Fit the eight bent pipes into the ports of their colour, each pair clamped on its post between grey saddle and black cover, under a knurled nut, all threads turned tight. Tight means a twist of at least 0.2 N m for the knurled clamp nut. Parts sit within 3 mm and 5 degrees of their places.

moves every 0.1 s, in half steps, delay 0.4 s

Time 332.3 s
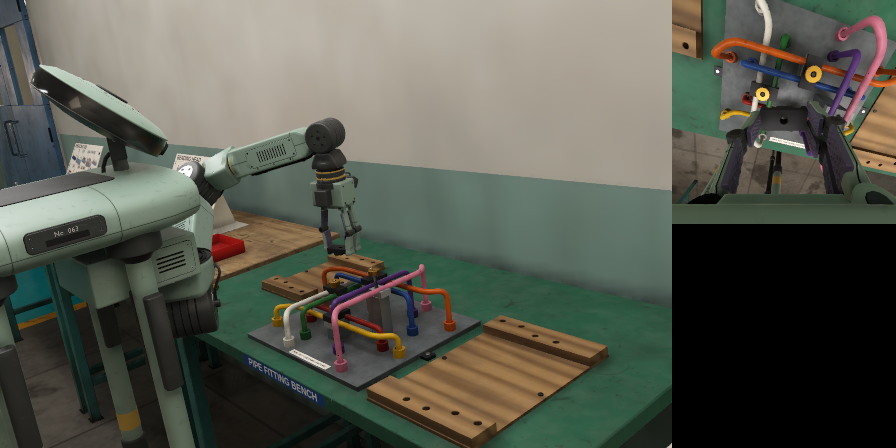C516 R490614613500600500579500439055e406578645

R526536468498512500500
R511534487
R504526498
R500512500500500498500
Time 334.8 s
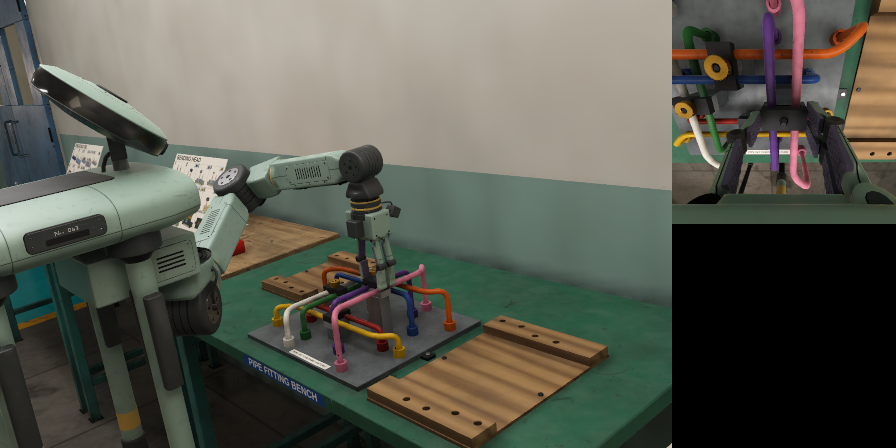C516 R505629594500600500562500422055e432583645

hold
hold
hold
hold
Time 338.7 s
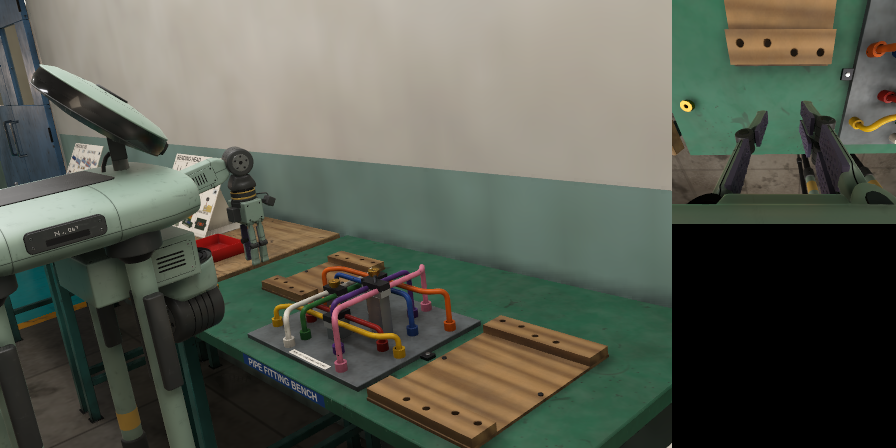C516 R426632673500600499562499422041e351593628

R424530580502498502500e498496496
R428534578e502492500
R433538571e502508506
R441548565
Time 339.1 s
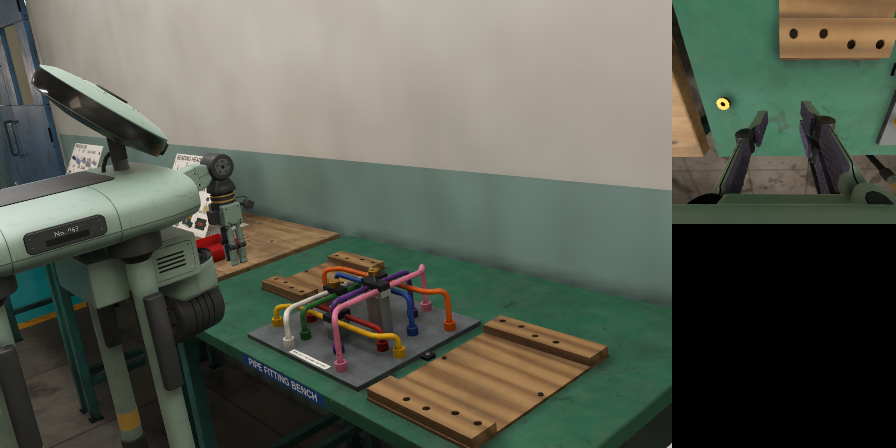C516 R411636687501600499562499422041e348597627

R457552547
R474550530
R493538513
R498526506
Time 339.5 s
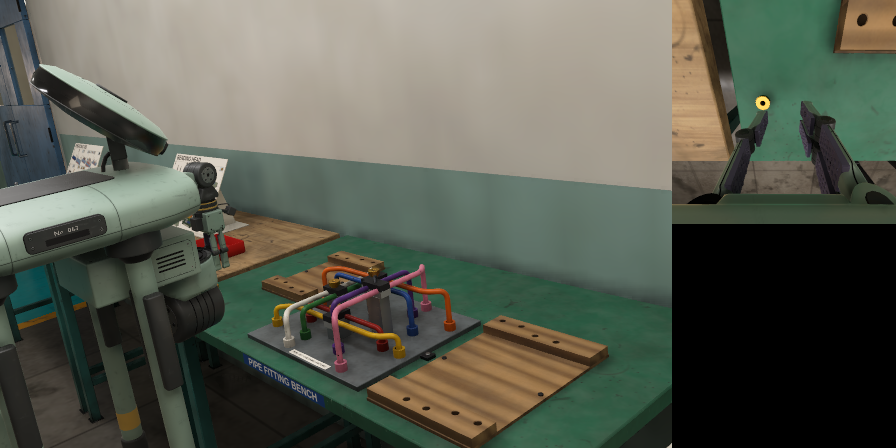C516 R396643702500600499563499422041e348598628

R502512502
hold
hold
R502508500
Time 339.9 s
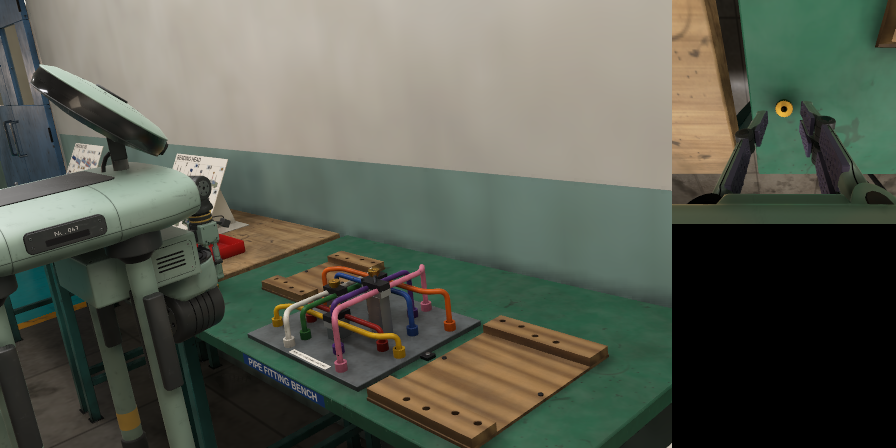C516 R391653708500600500563500422041e348604629

R504516502
R504528502
R504532504
R502528502
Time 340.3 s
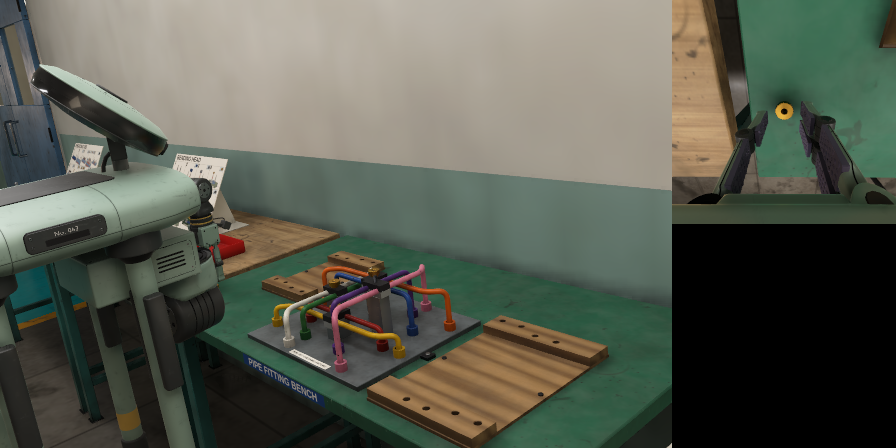C516 R391653708500600500563500422041e348604629

R502516500
R500508500
R500502500
hold
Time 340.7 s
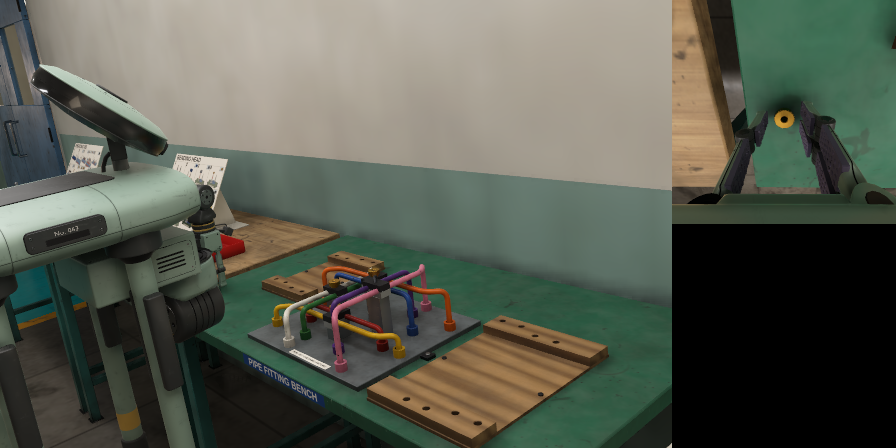C516 R392659708500600500563500422041e347606630

R500498500500500500460
hold
R500500500
hold
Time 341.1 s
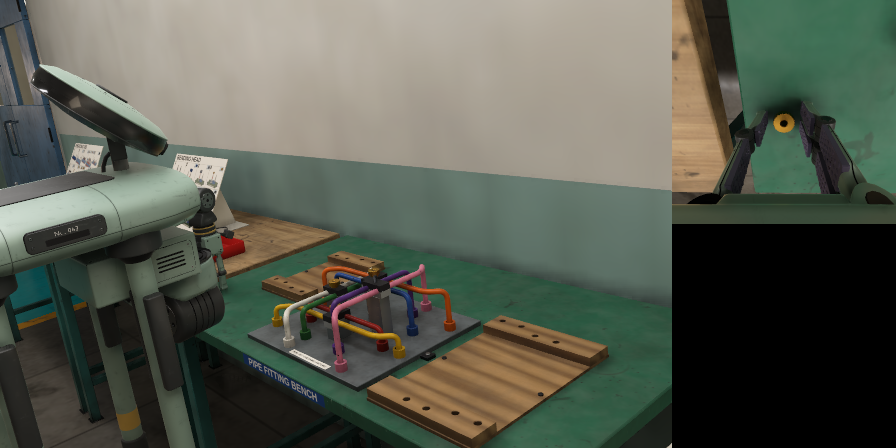C516 R392661708500600500563500422041e347607630

hold
hold
hold
hold
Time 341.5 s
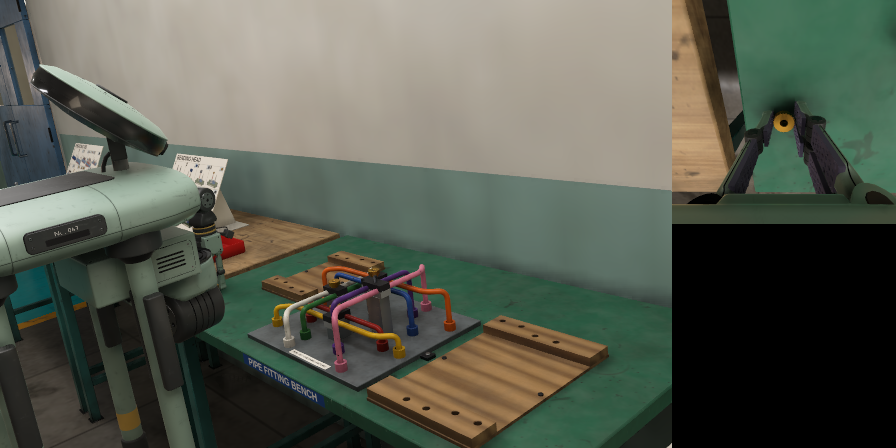C516 R392660708500600500563500422026e347607630

hold
hold
R500488500
R502472498
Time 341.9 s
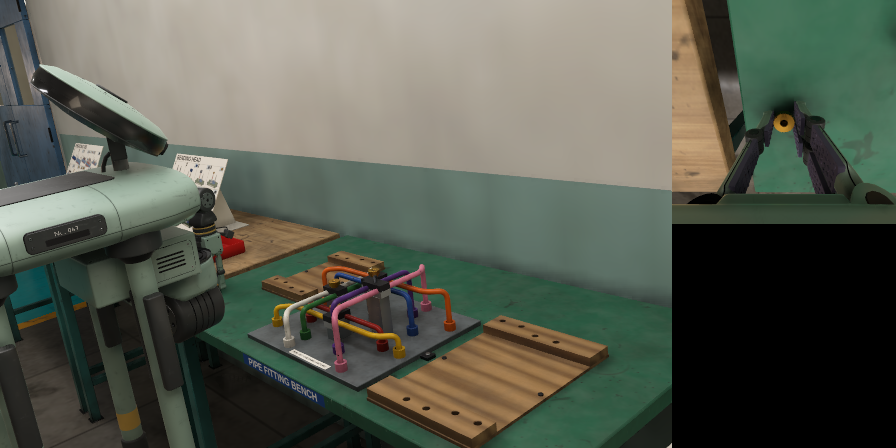C516 R392660708500600500563500422025e347607630

R513450487500496500500
R528438470500492500500
R546436450500486500500
R563440435500480500500
R573450424498478500500
R574458420498476498500
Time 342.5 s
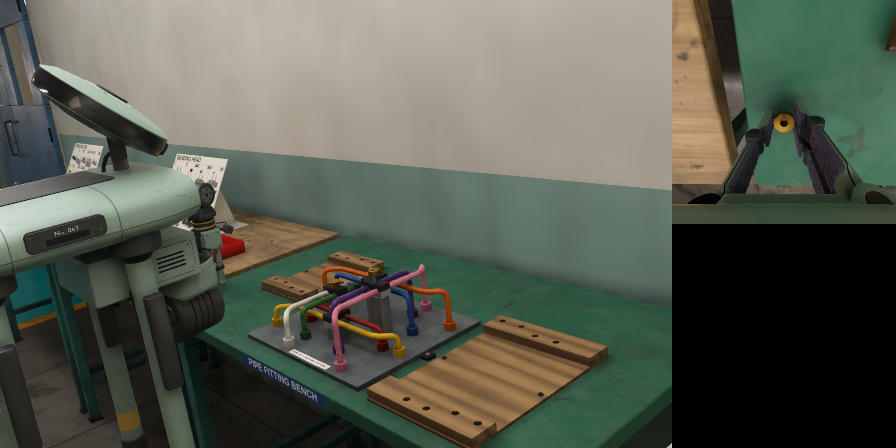C516 R393655707500600500564500423025e348604630

R578464416498476498500
R578468418498476498500
R582472418498476500500
R580472418498476500500e521482510
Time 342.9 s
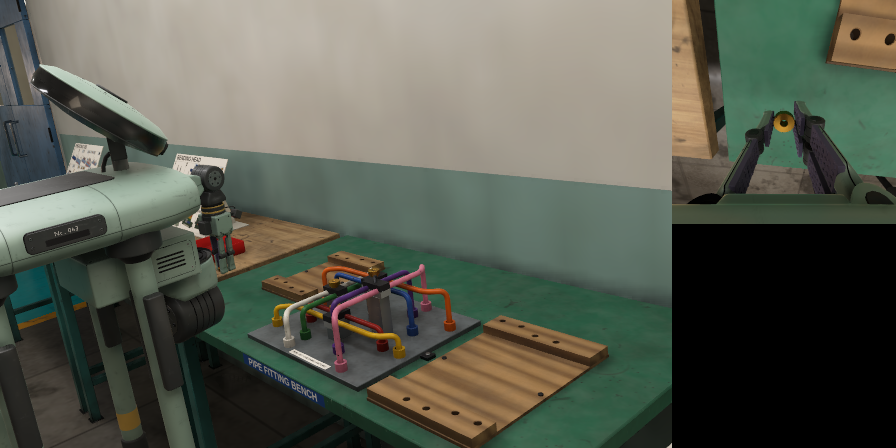C516 R405643695499600501573501431025e348596627

R580472418498476498500e523492518
R580472418498474498500e528490520
R580472418498474498500e536494529
R580474416498476500500e543506539
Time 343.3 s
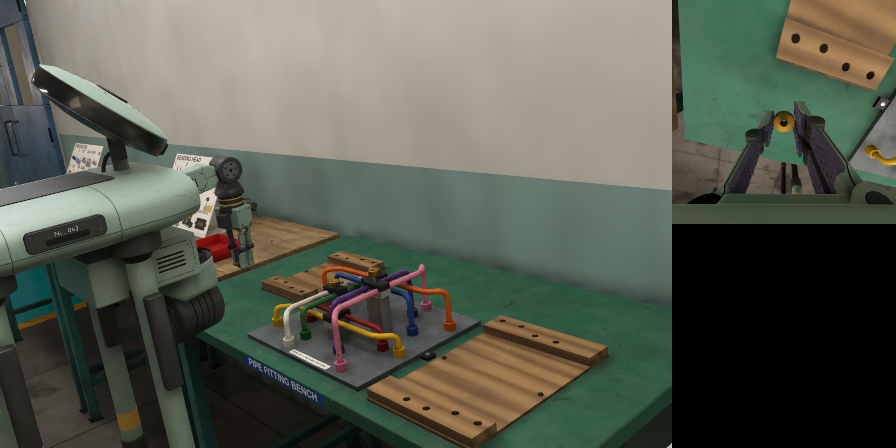C516 R421636679500600501584501445025e350589625

R582472416498476500500e553498540
R582472416500476500500e561494540
R580470418500476498500e567492539
R582472416498476498500e577498542
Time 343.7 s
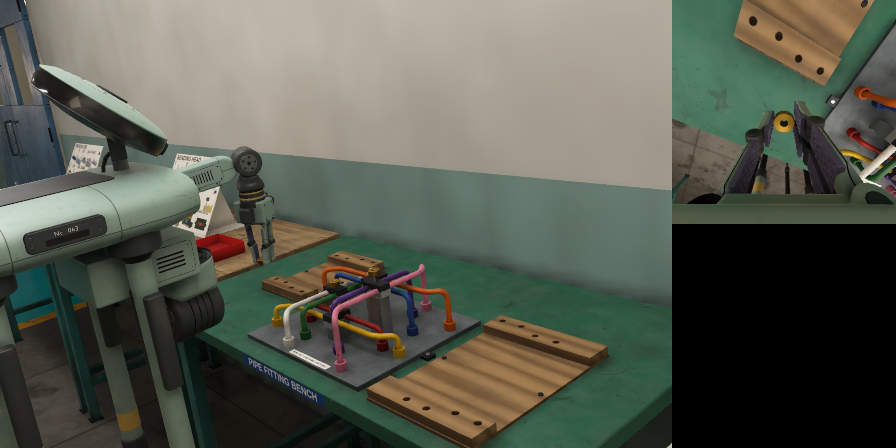C516 R438630662500600501592500461025e355586629

R580472418498476498500e580480530
R580472416498476500500e588472523
R580470416500474500500e594468517
R582472416500474498500e602476516
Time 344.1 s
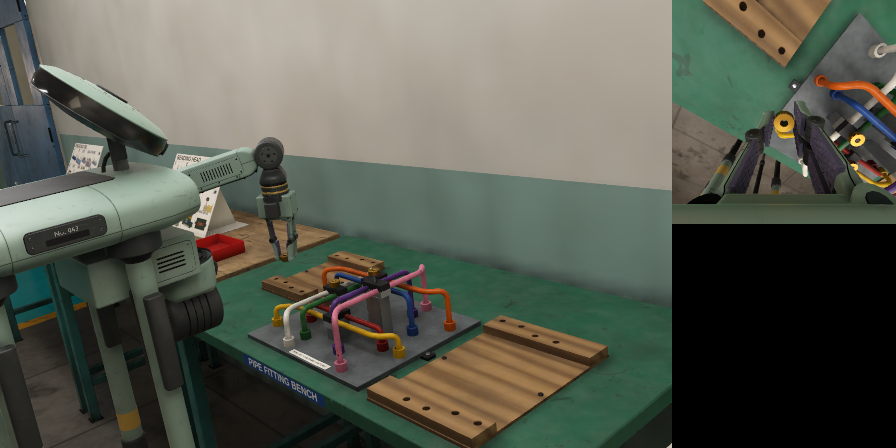C516 R457624643500600501598500479025e371585640

R582474418500476498500e605480512
R580476418498476498500e611488508
R580480418498476500500e617496503
R578486418500476500500e616498497
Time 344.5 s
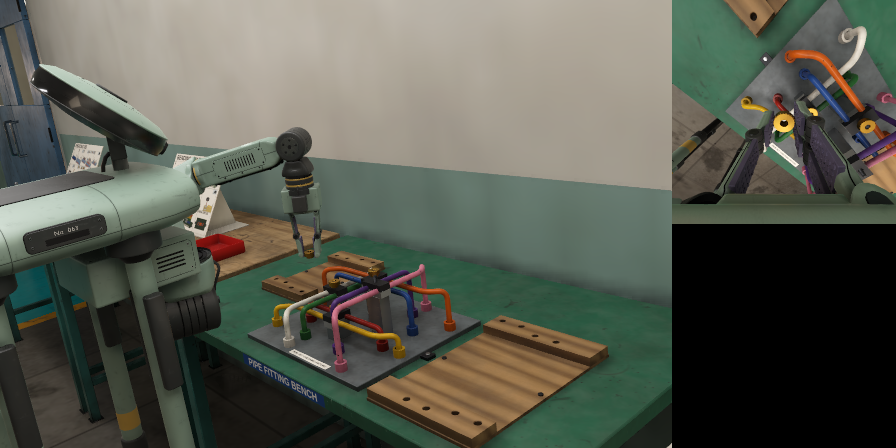C516 R471619628499600500600501494025e386580643

R574496422500476498500e614506493
R567508429500478498500e593502487
R550526448500484498500e563502487
R534536467500490498500
